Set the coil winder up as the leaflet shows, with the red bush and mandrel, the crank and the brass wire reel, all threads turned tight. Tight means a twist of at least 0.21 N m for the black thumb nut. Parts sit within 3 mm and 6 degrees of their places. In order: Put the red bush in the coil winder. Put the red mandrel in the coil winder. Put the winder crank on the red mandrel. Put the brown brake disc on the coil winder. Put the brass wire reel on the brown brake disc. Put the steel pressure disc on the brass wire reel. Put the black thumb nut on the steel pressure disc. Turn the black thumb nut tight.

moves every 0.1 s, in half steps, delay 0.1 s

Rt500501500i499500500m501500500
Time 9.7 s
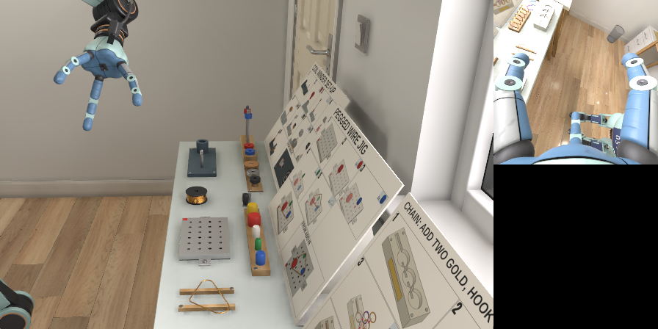C524 R427573485499556417401509507142t500418647i571541647m429541647e369475521

R502500504502504494500t500512500i490494500m510494500
R503498509505508484500
R505494518513516473500t500511499i491495499m509495499
R508492524518522461500t500507499i491495499m509495499
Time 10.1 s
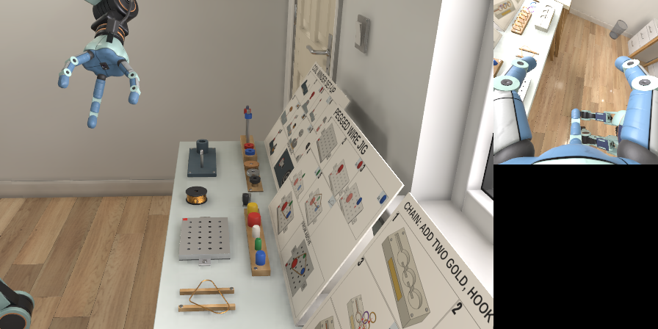C524 R428573486500559419402516512125t500429647i561535647m439535647e369475521

R512490534523532450500t500506500i490495500m510495500
R513488542526542441500t500505500i490494500m510494500
R515488548531548437500t500505500i489494500m511494500
R514488552537552436500t500507500i490494500m510494500
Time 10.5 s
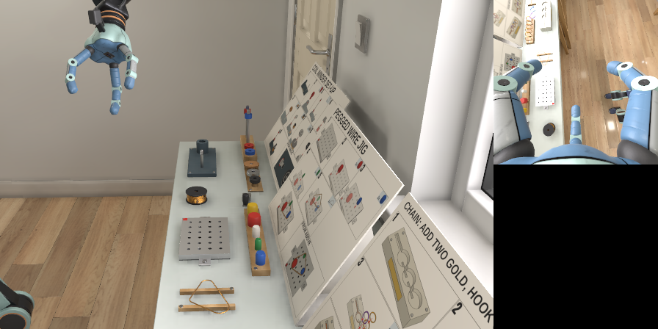C524 R431571494506571430422547541104t500437647i550529647m450529647e363472520

R514486552539556437500t500508500i490494500m510494500
R513486554541558441500t500509500i490494500m510494500
R512486555542560446500t500509500i490494500m510494500
R510486554543562449500t500509500i490494500m510494500
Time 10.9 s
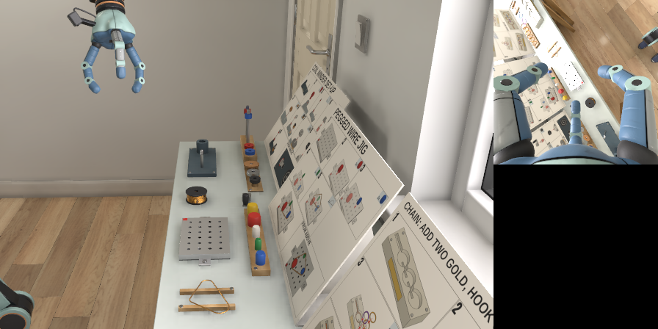C524 R434568506516584447473555579079t500446647i539522647m461522647e355469518

R509486556545566453500t500510500i490494500m510494500
R506486556547566457500t500512500i489494500m510494500
R506486556548568459500t500512500i495498500m504497500
R504486557550568463500t500512500i495497500m504497500
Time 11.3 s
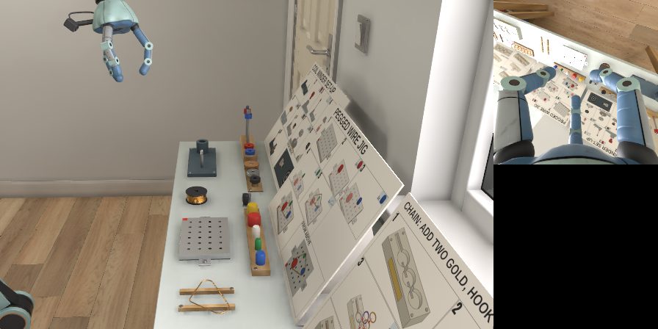C524 R436565519526591466533524591052t500459647i527516647m473516647e349466517

R502488559550568470500t500512500m503498500
R501488560552570474500t500505499i490494497m510495497
R501486560556570476500t500504500i499499500m502499500
R497486560556570479500t500506498i492495497m508495497
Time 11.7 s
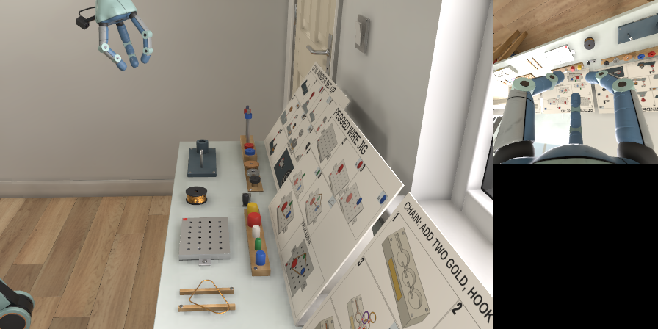C524 R437563533534593485575482563035t500471646i521512646m479512646e344465515

R494486561557570485500t500513496i488493494m513493494
R493488562559570490500t500500501i503502501m497502501
R493488562560572496500t500496502
R491488561559570498500
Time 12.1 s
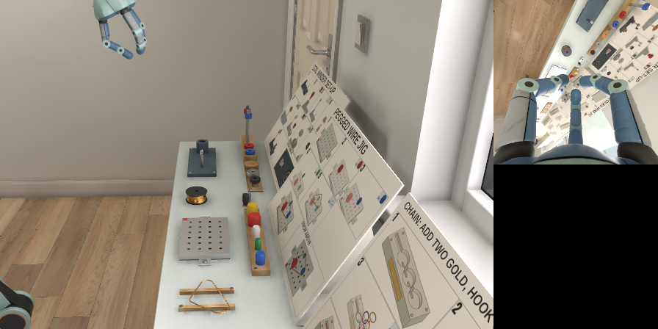C524 R436560547542591504591458503023t500478645i516509644m484509644e339464514

R488488559559568500500
R485488560561566506500
R486488555557560508500
R488490545547548509500
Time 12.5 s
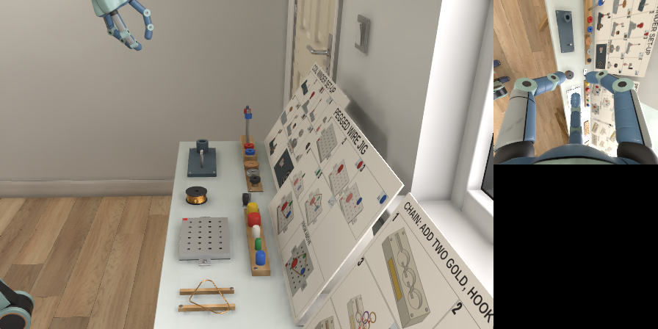C524 R434557560547586521577472443037t500473647i523513646m477513646e336463513

R490494534535536508500
R491496525526528507500
R495498516517516504500
hold
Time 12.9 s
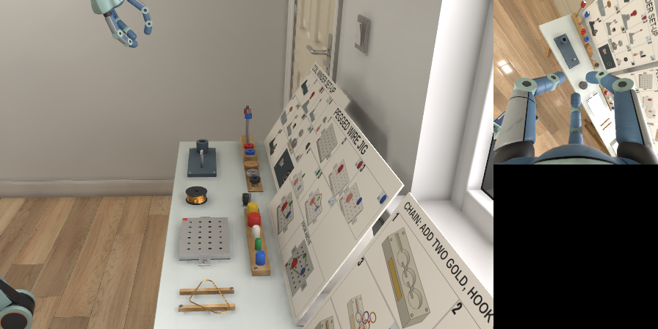C524 R432555567549582529560492420037t500473647i523513646m477513646e334463512

hold
hold
B504501500
B513505500
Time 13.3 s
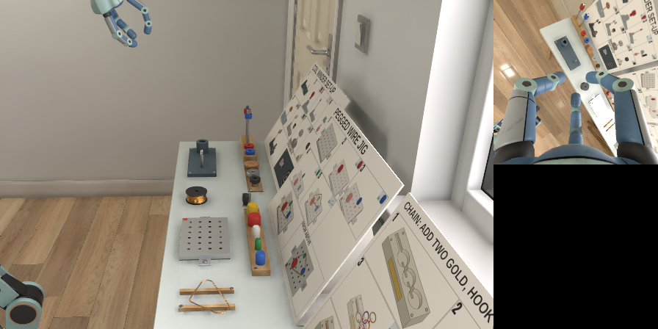C524 R432555567549582530559493420037t500473647i523513646m477513646e334463512

B526510500
B538514500
B547518499
R503502502 B554520499
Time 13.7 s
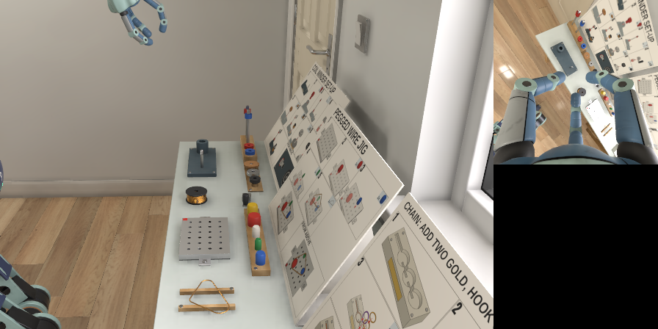C524 R444555574550582530559493420037t500473647i523513646m477513646e343463517

B557521499
B557521500
B554520500
B548518499
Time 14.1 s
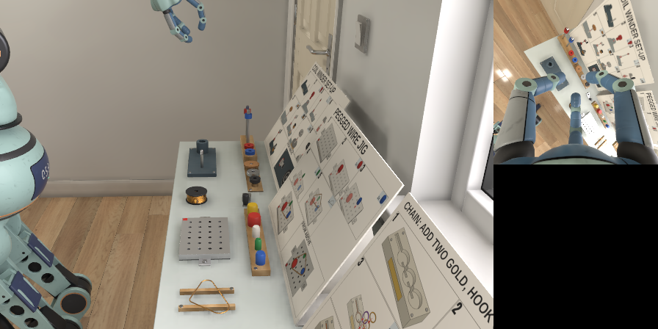C524 R467555588549582529559493420037t500473647i523513646m477513646e366463530

B540515499
B528511500
B515506500
R493496496
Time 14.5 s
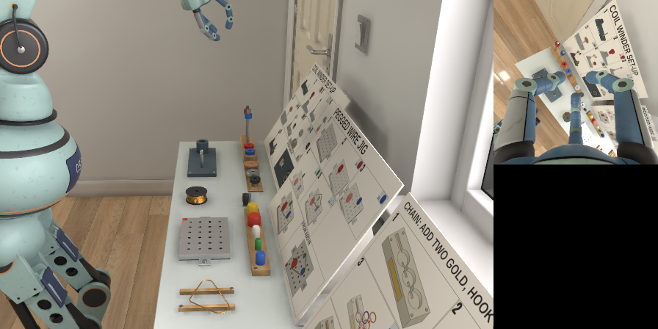C524 R482555596549582529559493420037t500473647i523513646m477513646e382463540

hold
hold
hold
hold
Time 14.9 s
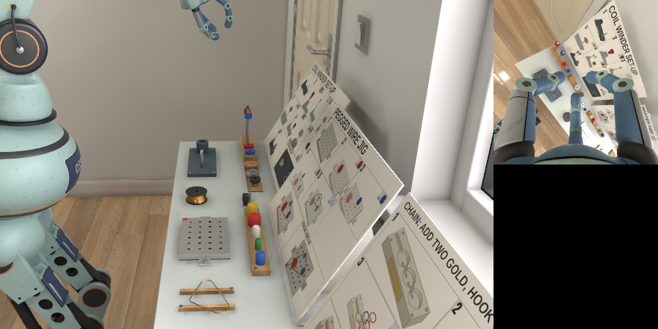C524 R481555596550582529559493420037t500473647i523513646m477513646e383463541

hold
hold
hold
R500508500e500508500
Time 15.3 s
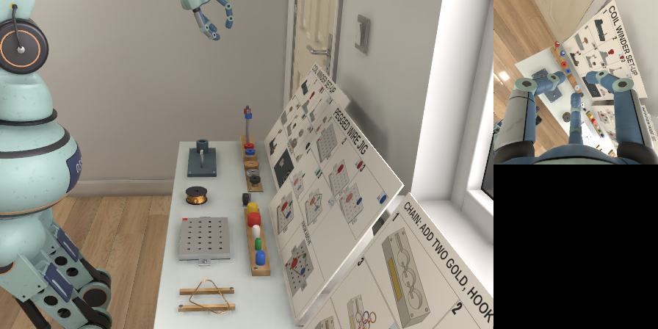C524 R481555596550582529559493420037t500473647i523513646m477513646e383463541

R498522499e500522500
R496538500e498538499
R497542501500500500500e498546499
R500552500e503550499
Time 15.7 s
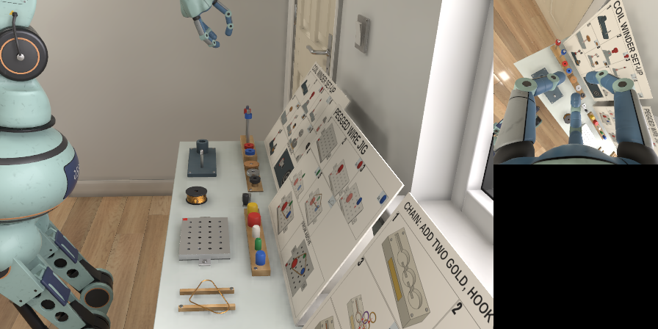C524 R481561596549582529559493420037t500473647i523513646m477513646e383467541

R503550499e502548501
R502542501e498544499
R502536501e498542499
R500536500e498542499
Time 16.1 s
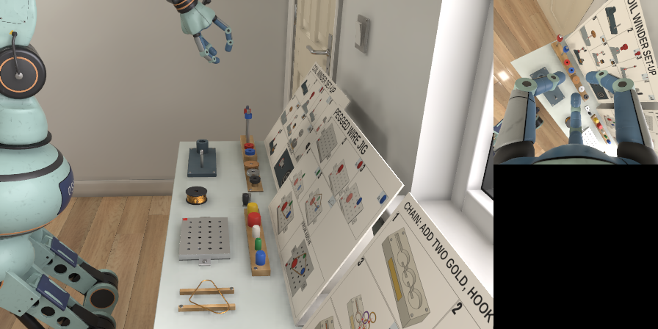C524 R481571596549582529559493420037t500473647i523513646m477513646e383477541

R500538500e498540499
R500540500e500540500
R502540501e503540499
R503542499e503540499
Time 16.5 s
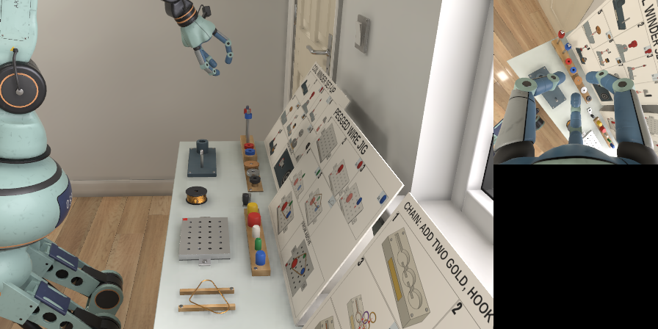C524 R481580596549582529559493420037t500473647i523513646m477513646e383486540

R500540500e501540498
R500534500e498540496
R500524500e496534495
Re497520498
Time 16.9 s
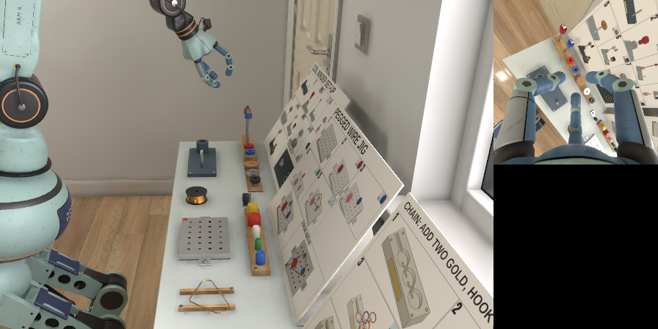C524 R481588596549582529559493420037t500473647i523513646m477513646e383495540

hold
hold
hold
hold
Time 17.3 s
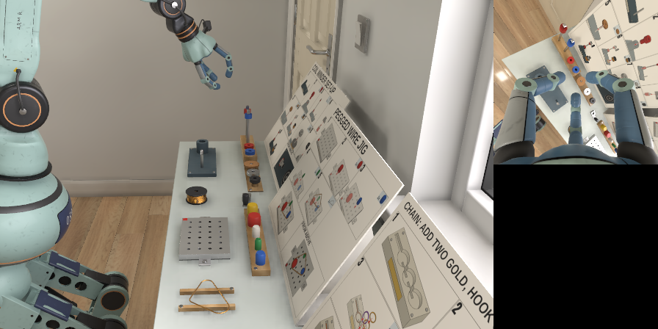C524 R481588596549582529559493420037t500473647i523513646m477513646e383497540

R509516504
R520534506500500504500
R531552511494500513500
R541568514490500520500
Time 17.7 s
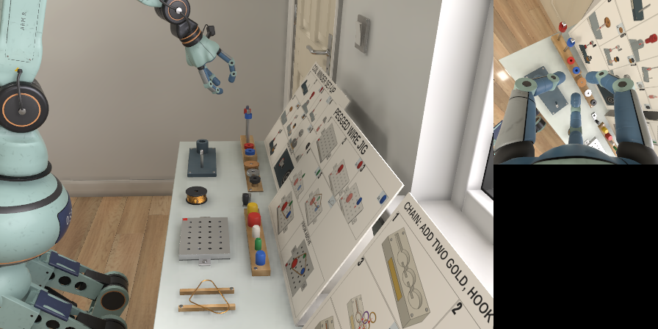C524 R484593597547583529559494420037t500473647i523513646m477513646e386498542

R550582518486500525500
R556590520484500528500
R558594521483500530500
R556594520480500530500
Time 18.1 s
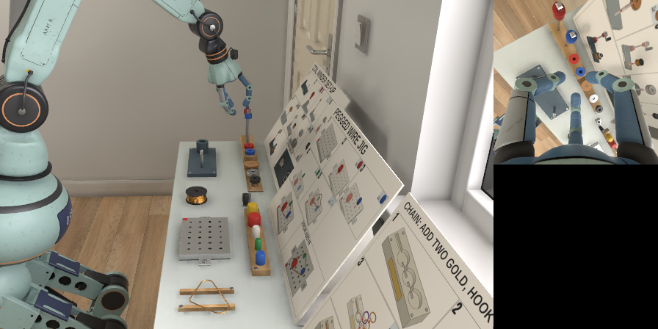C524 R495611600529594519560498420037t500473647i523513646m477513646e407506552

R544582517479500529500
R532572513480500527500
R519556508482500524500
R508536503487500520500
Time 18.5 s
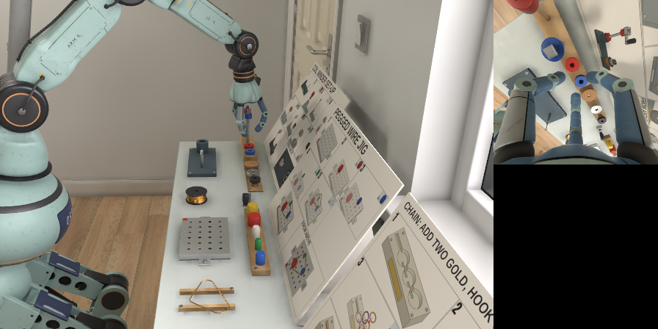C524 R503629603507600505561499421037t500473647i523513646m477513646e428524564

R502518501492500512500
R500508500
hold
hold
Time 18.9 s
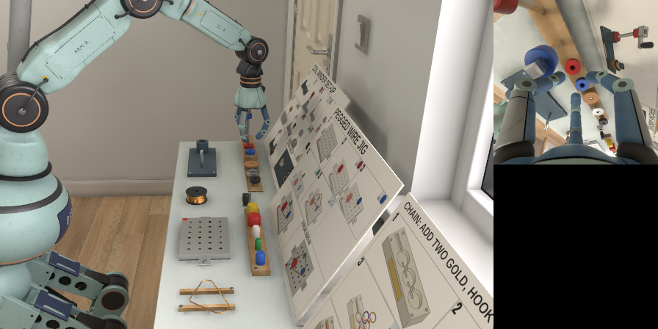C524 R503632603500600500561500421037t500473647i523513646m477513646e434531567

hold
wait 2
R500504512
R500512522
R501528520
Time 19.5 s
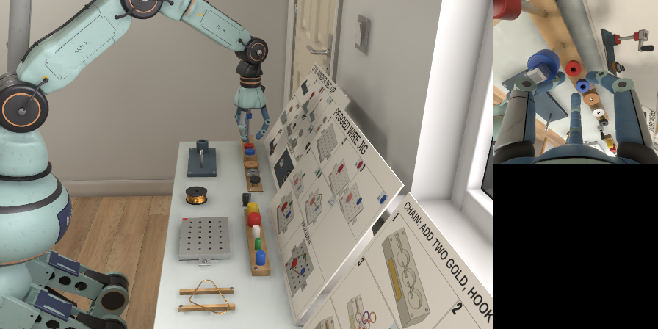C524 R503633605500600500561500421037t500473647i523513646m477513646e434532568

R501540513
R498538506
R499528502
R500514500
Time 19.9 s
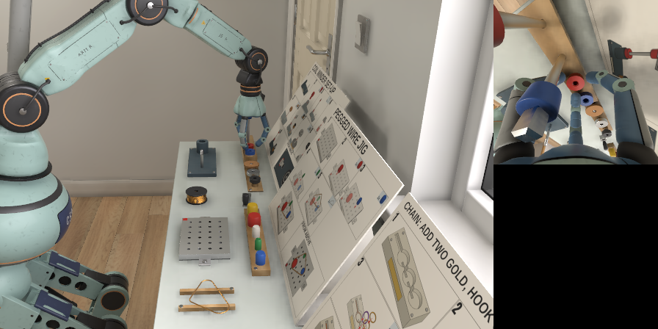C524 R503640607500600500561500421037t500473647i523513646m477513646e436536570

hold
Rt500512500i490494500m510494500
hold
Rt500512500i490494500m510494500
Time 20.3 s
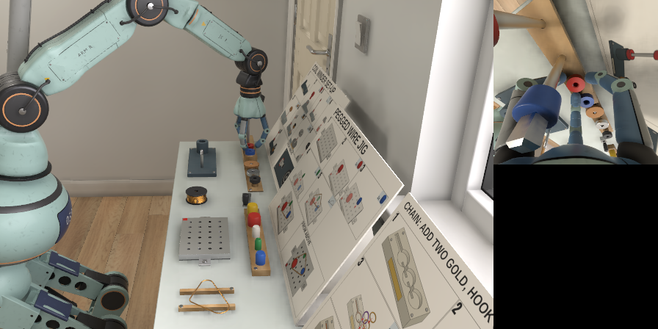C524 R503641607500600500561500421029t500478647i519511647m480512647e437536571

Rt500503497i494496496m505497497
Rt500508495i487493492m511494493
Rt500512493i482490489m517491490
Ri483490490m515492492
